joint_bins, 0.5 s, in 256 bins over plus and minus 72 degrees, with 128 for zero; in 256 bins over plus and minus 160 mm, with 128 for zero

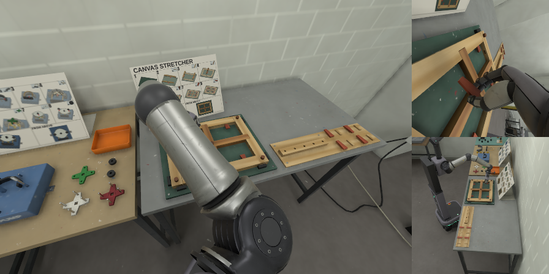R joints 115 13 -31 64 -13 -79 98, 425 -444 75, -28 20 -94, -64 -77 3, 16, tips 13 23 105, 20 51 106, 5 53 105, -8 36 47. Torso joints 776. Base. Head -56 48. Camera 96 -67 589, 37 -55 -74, -83 -56 0

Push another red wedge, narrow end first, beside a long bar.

115 130 132 115 132 125 132 6 128 128 128 128 128 128 128 128 128 128 128 128 128 128 128 128 128 128
